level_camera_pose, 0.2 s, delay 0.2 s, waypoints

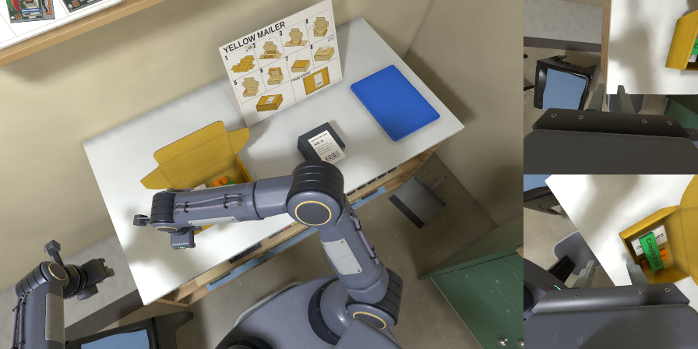R -221 892 222, -2 100 5, -10 -5 99, 57. L -443 906 111, 6 98 19, 88 -14 46, 24. Base. Camera 1078, -3 92 40, 100 3 0
R445723305498600505490495599057 L389727278506598519588486546024 B500500500

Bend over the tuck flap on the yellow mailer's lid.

R455715323492599507531496595057 L402718297506598519588486546036
